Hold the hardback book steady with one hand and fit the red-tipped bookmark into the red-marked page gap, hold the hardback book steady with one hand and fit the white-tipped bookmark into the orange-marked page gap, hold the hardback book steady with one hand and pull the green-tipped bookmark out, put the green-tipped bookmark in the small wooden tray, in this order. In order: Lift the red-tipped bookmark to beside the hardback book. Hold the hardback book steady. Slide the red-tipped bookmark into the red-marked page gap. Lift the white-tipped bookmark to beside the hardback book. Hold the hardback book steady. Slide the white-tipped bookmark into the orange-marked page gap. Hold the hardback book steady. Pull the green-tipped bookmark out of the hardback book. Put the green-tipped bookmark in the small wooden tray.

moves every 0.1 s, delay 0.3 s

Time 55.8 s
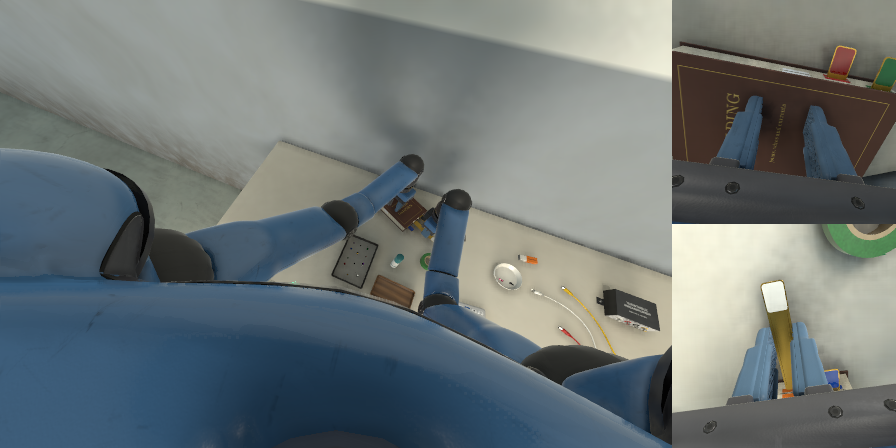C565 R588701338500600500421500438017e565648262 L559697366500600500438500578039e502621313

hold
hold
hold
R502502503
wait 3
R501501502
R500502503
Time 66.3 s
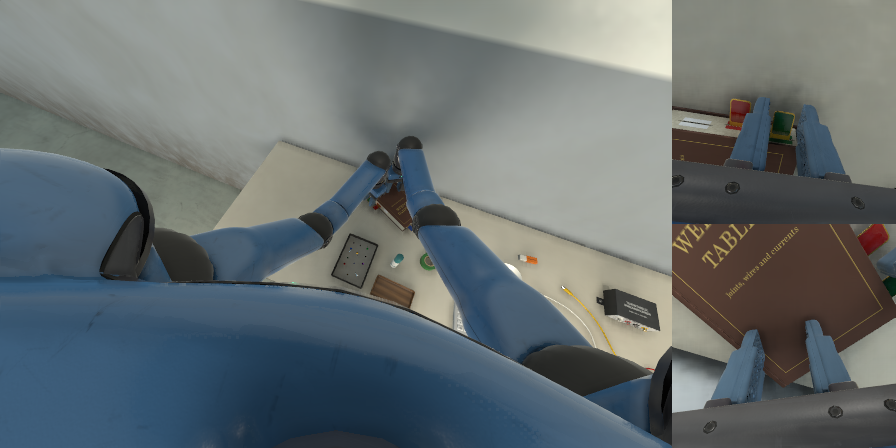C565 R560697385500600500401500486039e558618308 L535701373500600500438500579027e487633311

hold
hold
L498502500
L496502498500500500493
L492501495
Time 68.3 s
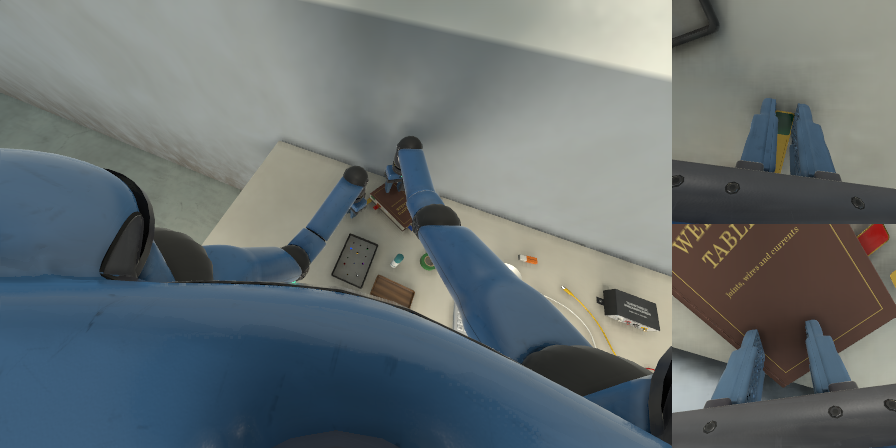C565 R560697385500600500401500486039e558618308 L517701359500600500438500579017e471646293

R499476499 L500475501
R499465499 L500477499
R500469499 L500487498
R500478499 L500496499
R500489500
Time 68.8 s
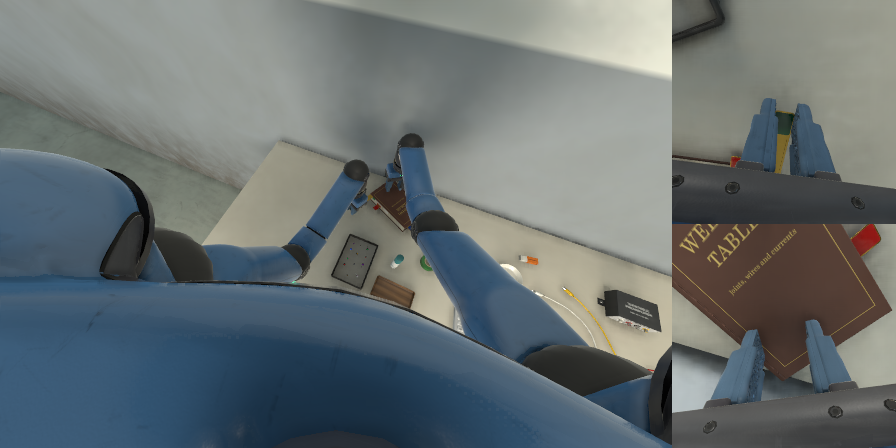C565 R559692383500600500401500486039e558621304 L516693358500600500438500579017e471646292

hold
hold
hold
hold
hold
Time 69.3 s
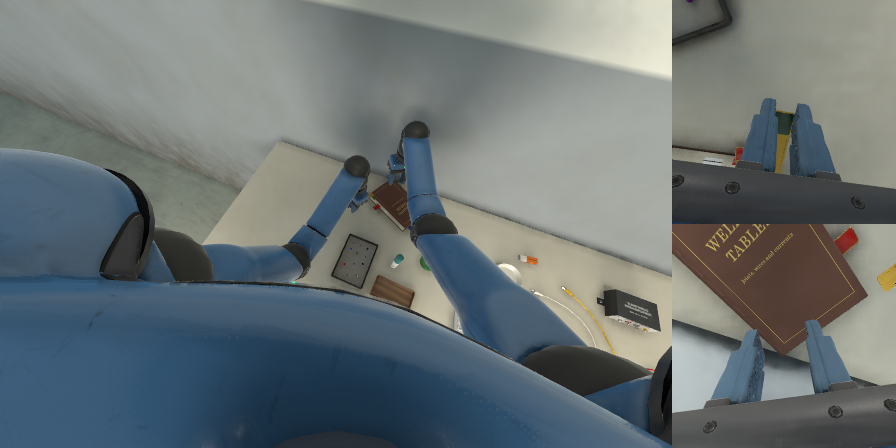C565 R559682383500600500401500486039e558622303 L517690358500600500438500579017e472645294

L500500499
L499499498
L499499498
R500499499
L500500499
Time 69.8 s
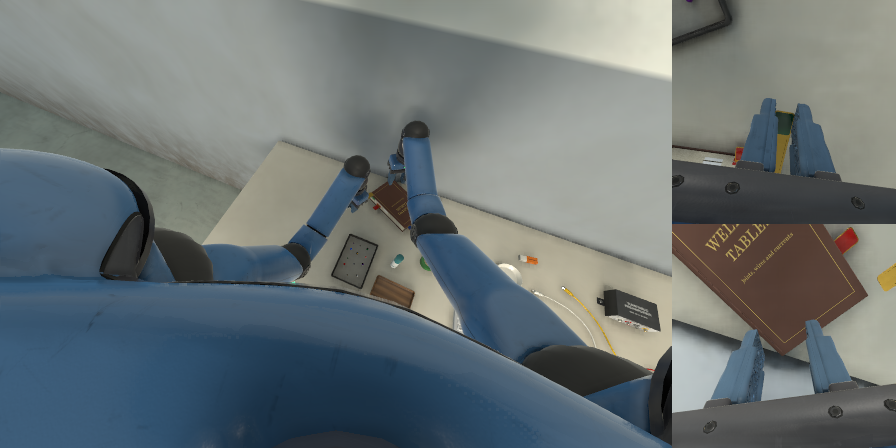C565 R559682384500600500401500486039e558622304 L517690358500600500438500579017e472645294

hold
B499500500
B490498500
B476496500
B465494500
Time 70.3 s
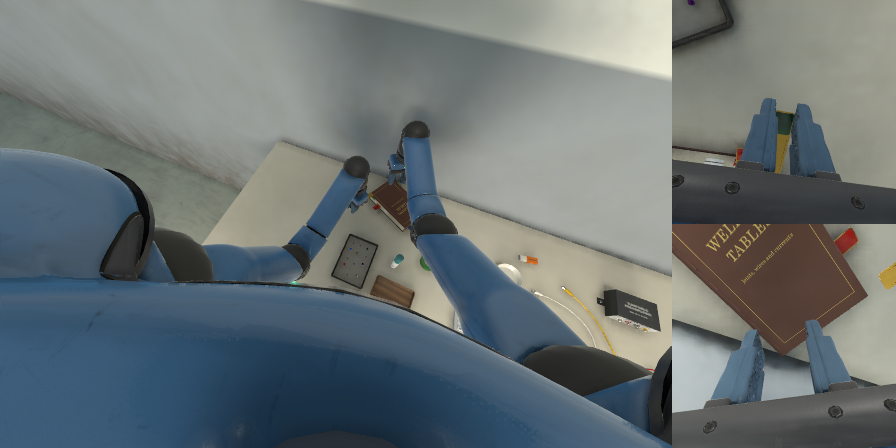C565 R559682383500600500401500486039e558622303 L516690358500600500438500579017e472646293

R499495494 B463494499
B470495499
B485497500
hold
hold
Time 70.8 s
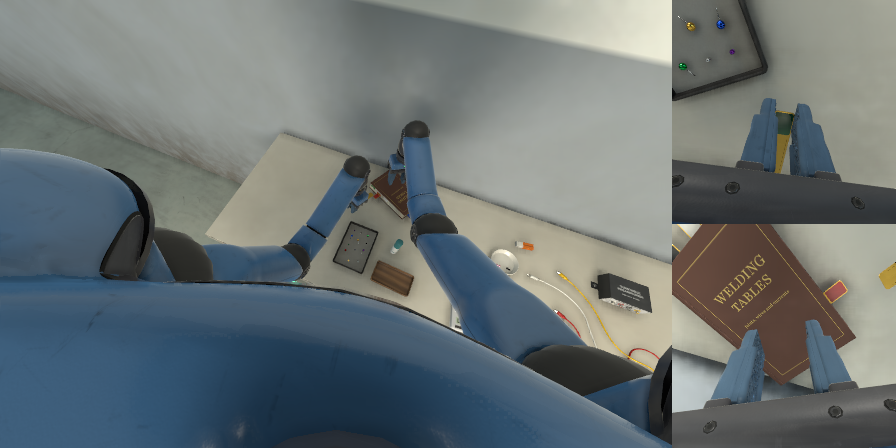C565 R559681384500600500401500486039e558622307 L516689358500600500438500579017e472646296

hold
hold
hold
hold
hold
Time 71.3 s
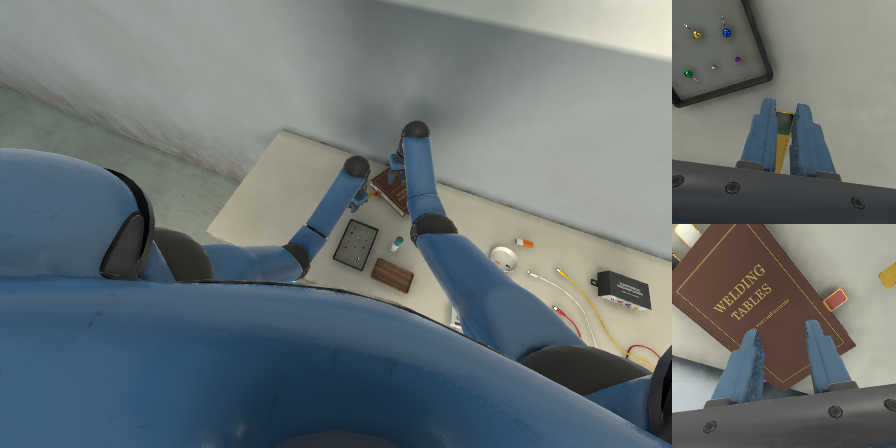C566 R559683382500600499401500486039e557622301 L516690356500600499438501579017e471645290

hold
hold
R510500496500502500540 L500500486500507500500
R521498488500505500540 L499498468500514500500
R532498481500507500540 L499497453501520500500
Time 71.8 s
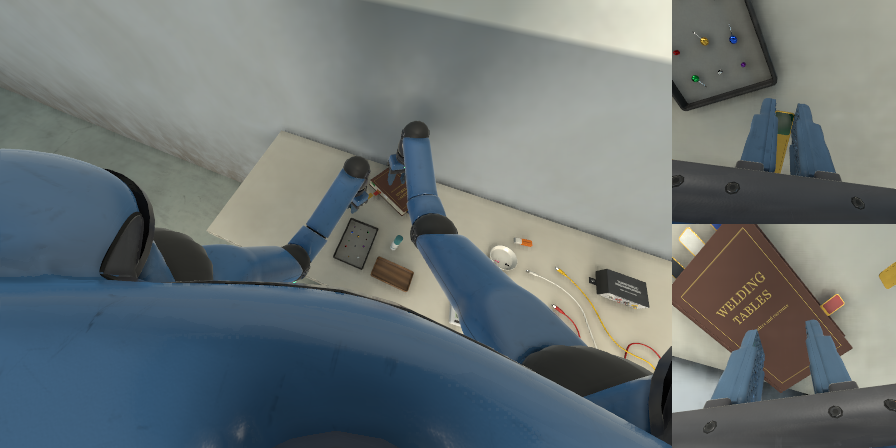C565 R559682383500600500401500486039e558622303 L516690358500600500438500579017e472646293

R540499479500508500540 L501496445500526500500
R543501479500509500532 L507498443499529500500
R541501481500509500500 L514499445499530500500
R533501485500507500500 L524499449499530500500
R522500490499504500500 L533498453499530500500
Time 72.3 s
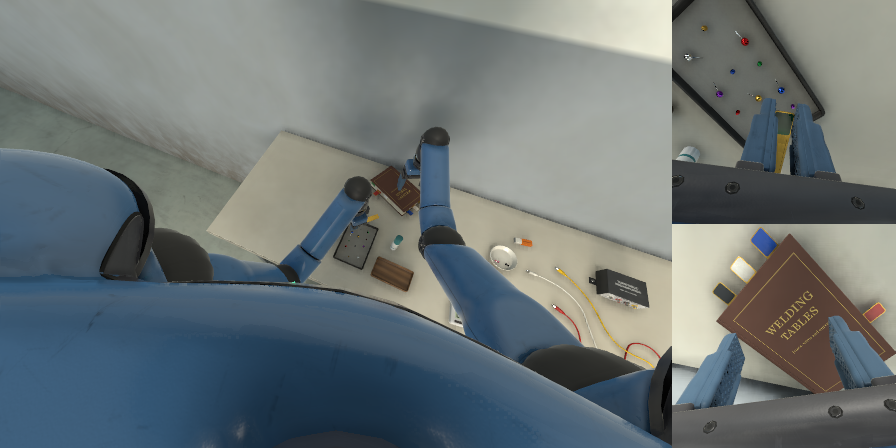C565 R575682376500600500400500497079e563627299 L517689337500600501470500595017e466650281

R511499494499502499500 L540497458499529500500
R504499498500501499500 L542498463500527500500
L536498472500521499500
L527498481499515499500
L514499490499508500500
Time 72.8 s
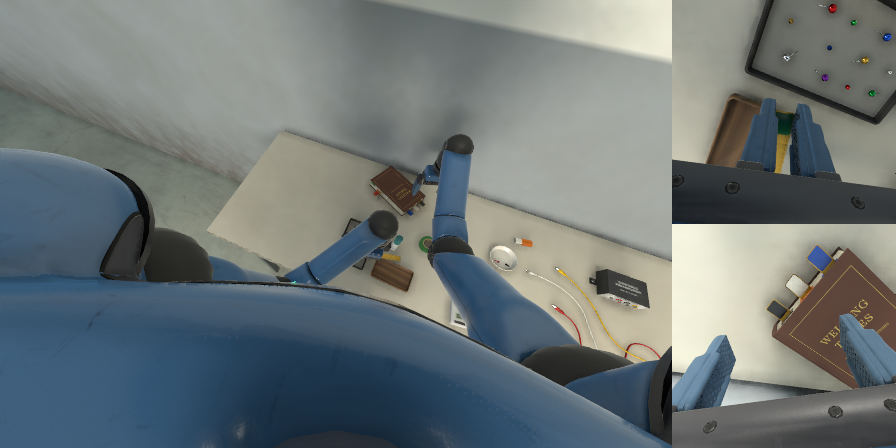C565 R588682370500600500400500506094e569631293 L533688311499600500525500597017e465651273

R499500500
hold
L500500500
L500502500
L499513499501501501500
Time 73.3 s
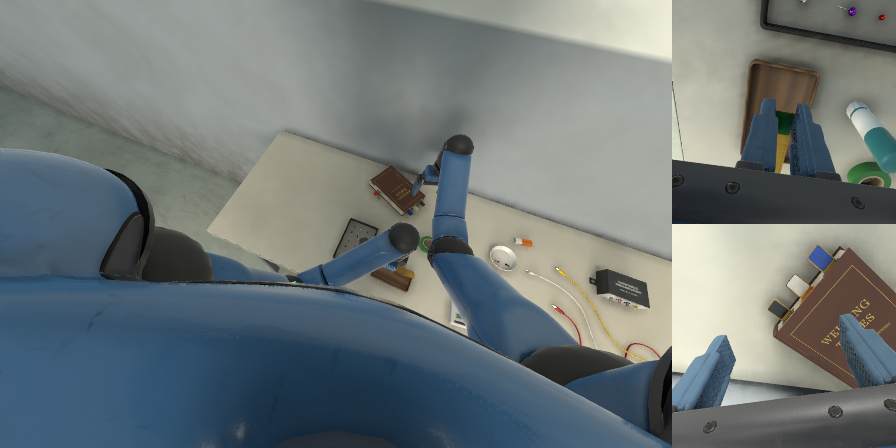C565 R587682370500600500400500507094e569631292 L542687303500600500543500590017e471650273

L497526499501502502500
L497531499501502502500
L498528500
L499521500
L499513499
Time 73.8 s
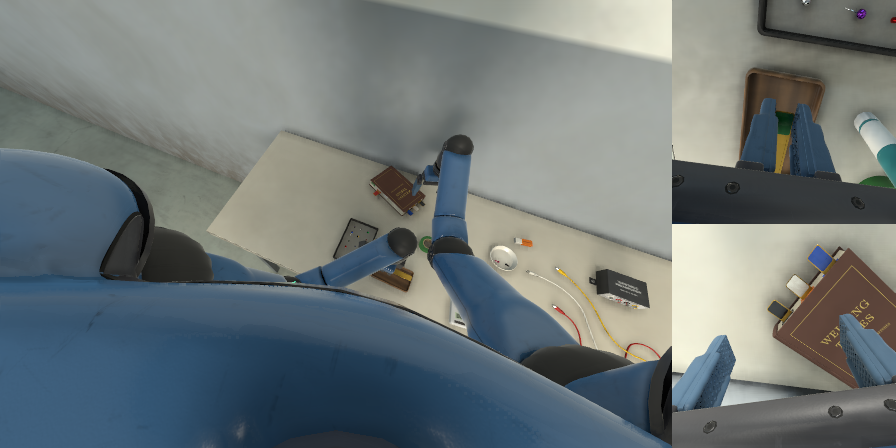C565 R587682370500600500400500507094e569631292 L541695303497600500544501590017e470650272

L500506499
hold
hold
hold
L499500500500501500515
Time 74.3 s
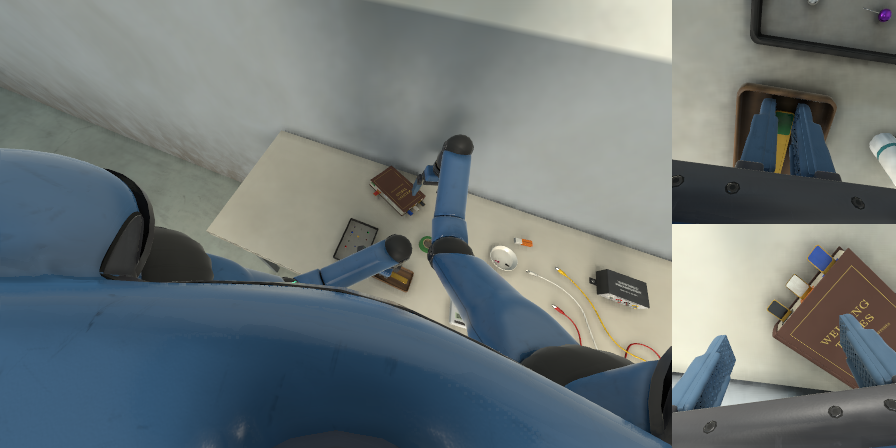C565 R587682370500600500400500507094e569631292 L541704303497600501545500589017e469650272

L499500500500501500510
L500500500500500500500
hold
hold
hold
L500494500
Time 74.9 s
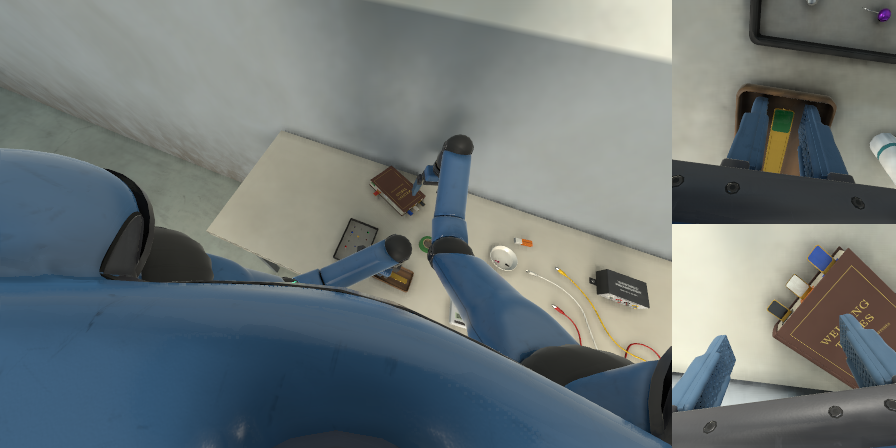C565 R587682370500600500400500507094e569631292 L541704303497600501545500589032e469650272

L500485500
L500476500500500500540
L500470499499500499540
L501470499499500498540
L501473500499500498540
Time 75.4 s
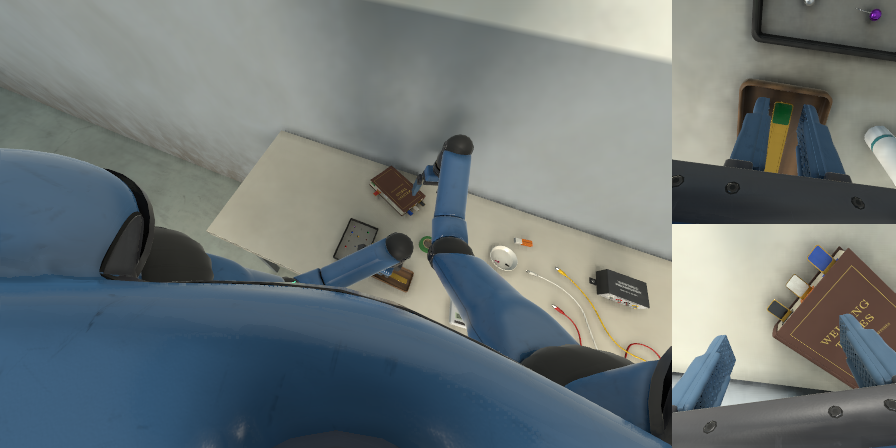C565 R587682370500600500400500507094e569631292 L541699303497600501545500589027e469650272

L500481500499500499540
L500492500500500500540
L500499500500500500528
hold
hold
